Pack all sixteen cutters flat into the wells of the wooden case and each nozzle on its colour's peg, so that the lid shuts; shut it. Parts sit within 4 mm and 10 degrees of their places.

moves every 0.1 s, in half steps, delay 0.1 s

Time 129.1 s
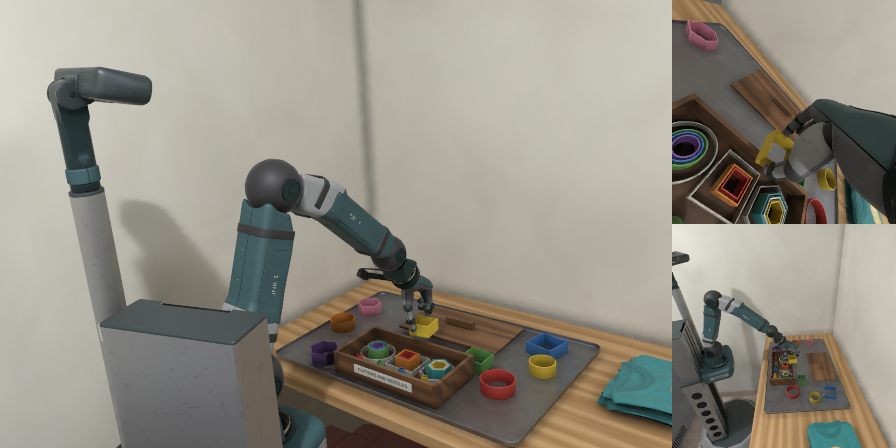C517 R533668591504600498566499575030t515515624i515576625m507544567e466564518

R454534470506512510500
R475534483503506505500
R488526493
R496516498499502503500
R500508500
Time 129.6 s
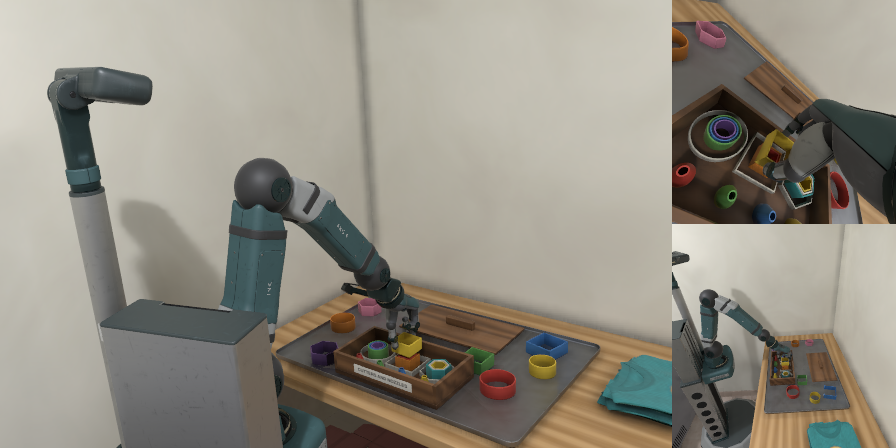C517 R524675585498600502571500570030t515515624i515576625m507544567e462562515

R500502500500500500500
hold
hold
R502504499499498498500
R502510499499496498500
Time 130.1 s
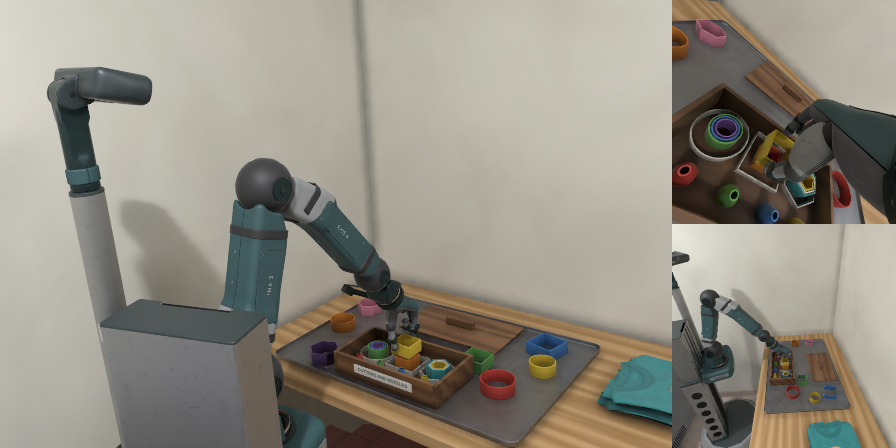C517 R524676585498600502572500570030t515515624i515576625m507544567e463562515

R502516499
R500520500
R500524500500500500500
R498524501
R497522499502500499500
